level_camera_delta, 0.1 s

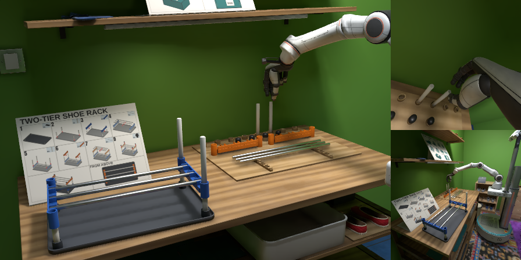R 338 397 1834, -3 98 19, -16 -19 97, 29, tips 22 41 177, 34 91 178, 9 92 178, -14 57 94, -30 55 85. Base. Camera 602, -1 29 96, 100 4 0

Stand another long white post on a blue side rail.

R498524505500500500501t500500500i500501500m500500500r500500499l500500500 B500500500
